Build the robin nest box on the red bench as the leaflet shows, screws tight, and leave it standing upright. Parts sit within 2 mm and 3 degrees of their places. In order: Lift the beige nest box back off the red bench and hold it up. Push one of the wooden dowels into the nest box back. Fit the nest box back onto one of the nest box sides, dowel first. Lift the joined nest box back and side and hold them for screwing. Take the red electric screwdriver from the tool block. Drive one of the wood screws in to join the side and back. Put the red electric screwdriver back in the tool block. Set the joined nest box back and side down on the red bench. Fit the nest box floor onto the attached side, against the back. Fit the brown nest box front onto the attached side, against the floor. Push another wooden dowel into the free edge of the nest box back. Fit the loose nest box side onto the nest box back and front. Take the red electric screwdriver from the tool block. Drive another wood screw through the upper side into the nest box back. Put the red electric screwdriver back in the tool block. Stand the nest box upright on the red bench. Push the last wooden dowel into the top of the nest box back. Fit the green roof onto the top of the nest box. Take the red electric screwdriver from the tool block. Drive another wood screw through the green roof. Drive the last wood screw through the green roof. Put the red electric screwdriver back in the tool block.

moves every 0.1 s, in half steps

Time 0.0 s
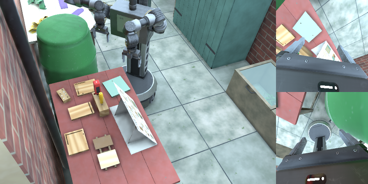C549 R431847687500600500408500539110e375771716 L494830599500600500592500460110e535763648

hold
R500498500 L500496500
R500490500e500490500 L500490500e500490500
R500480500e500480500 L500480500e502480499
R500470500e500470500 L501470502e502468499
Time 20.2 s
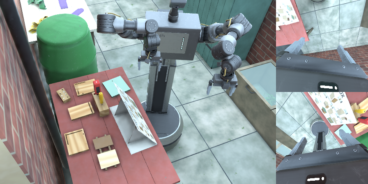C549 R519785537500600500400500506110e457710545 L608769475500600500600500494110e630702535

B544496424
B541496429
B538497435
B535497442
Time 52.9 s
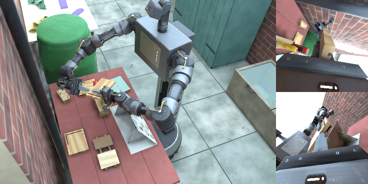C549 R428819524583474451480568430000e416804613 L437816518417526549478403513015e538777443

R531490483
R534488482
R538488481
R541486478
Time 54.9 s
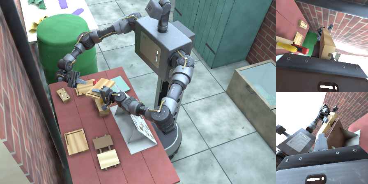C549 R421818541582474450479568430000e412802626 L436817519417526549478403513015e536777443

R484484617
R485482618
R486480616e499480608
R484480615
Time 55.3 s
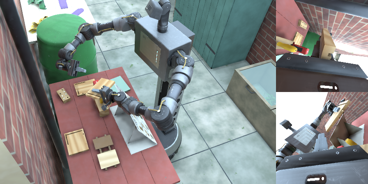C549 R417815565582474450479569430000e411799648 L436817519417526549478403513015e536777443

R484482617
R484482615
R485484607
R489486583
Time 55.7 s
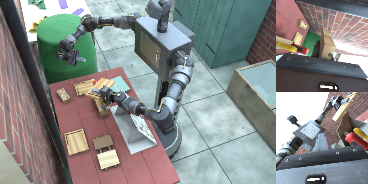C549 R414811587582474450479569430000e413793666 L436817520417526549478403514015e536777443

R493490557
R497494528
hold
hold
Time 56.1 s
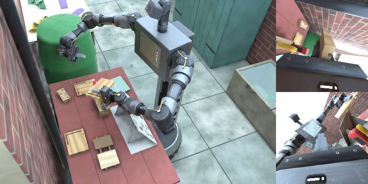C549 R413810592583474450479569430000e414790671 L436817519417526549478403513015e536777443

hold
hold
R502460501
R502422501
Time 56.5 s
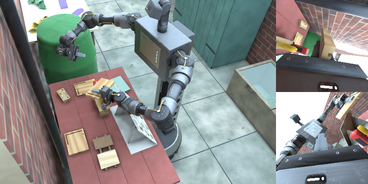C549 R413805592583474450479568430000e414790672 L436817519417526549478403513015e536777443

R502402501
R502408501
R500440500
R499476502
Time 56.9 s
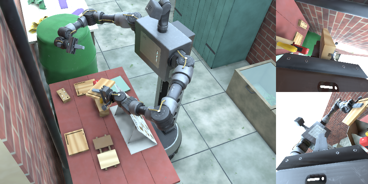C549 R414790592583474450479569430000e415786676 L436817519417526549478403514015e536777443

hold
hold
hold
B500500497
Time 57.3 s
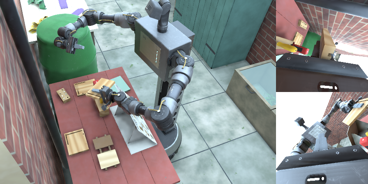C549 R413790592583474450479568430000e415786676 L436817519417526549478403514015e536777443

B500500488
B500500475
R499500504 L499498504 B500500462
R498500506 L498498506 B500500450
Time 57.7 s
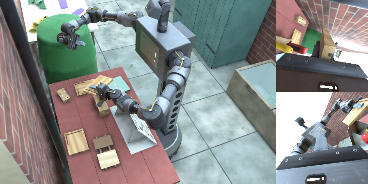C549 R414790604578474443473569432000e421786685 L430817529422526556479403515015e526777445

L498498506 B500500441
R501500504 B500500434
R502500502500502502500 B500500428
L502498502 B500500427
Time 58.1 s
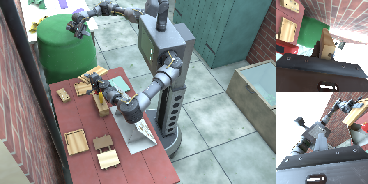C549 R419790633564474428459568439000e441786709 L419817556435526571482403519015e497777453

B500500425
B500500427
B500500432
R502498498 B500500438
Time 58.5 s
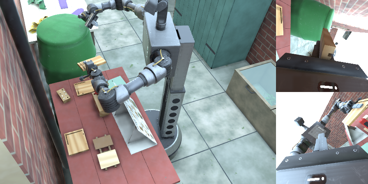C549 R430791661547474415447568450000e470786731 L414817586452526584487404523015e467777468

B500500447
L501500496 B500500458
B500500469
R499500496 B500500483
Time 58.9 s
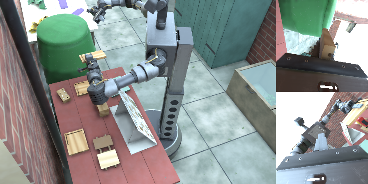C549 R439790674537474411441568456000e489786740 L414817602462526589490404524015e451777481

R498500494500498500500 L498500494
hold
hold
L502498499
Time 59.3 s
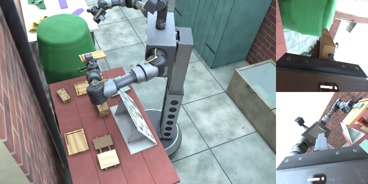C549 R439790674537475411441568456000e490786741 L414817602462526589490403524015e450777481

hold
hold
hold
R499498498
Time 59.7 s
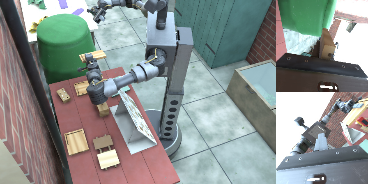C549 R439790674537474411441568456000e490786740 L414817602462526589490403524015e450777481

hold
hold
hold
L489502485489502499500
L473506467478506497500
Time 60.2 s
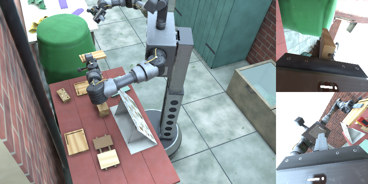C549 R439790674537474411441568456000e490786740 L414817601463528588490404526015e450776481

L453512444460510492500
L442524430446512488500
L447548433436510485500e482398543
L465578448433508481500e470420572
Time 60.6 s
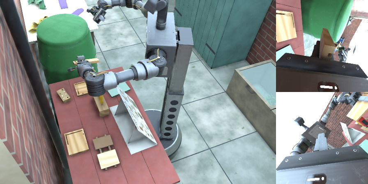C549 R439790674537474411441568456000e490786740 L403823588472558576487419557015e449758483

L485606467435504479500e459450603
L498624480436500476500
L503636484436494476500
L506632486438490476500
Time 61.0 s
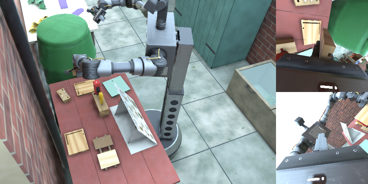C549 R439790674537474411441568456000e490786740 L401846583485589543477454586015e440753506

L506628486440488475500
L508620487444486476500e482578648
L508594491457486482500e493588616
L509566495470488486500
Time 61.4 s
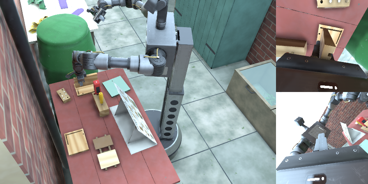C549 R439790674537474411441568456000e490786740 L402870581498600507464492593015e436766534

L507534496
L506512498493498498500
L502500499498500501500
hold
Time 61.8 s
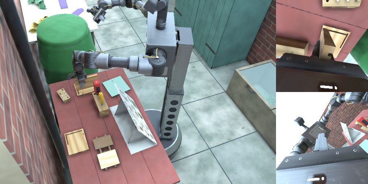C549 R439790674537474411441568456000e490786740 L403874580501600500461500592015e437771540

hold
L500508500
L500520500
L500534500
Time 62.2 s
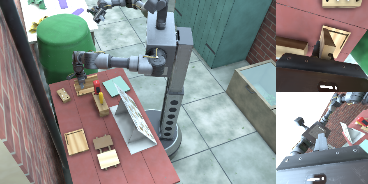C549 R439790674537474411441568456000e490786740 L403876580501600500461500592015e437772541

L500540500e505544503
L499536498500502500500
L499528498
L499514498
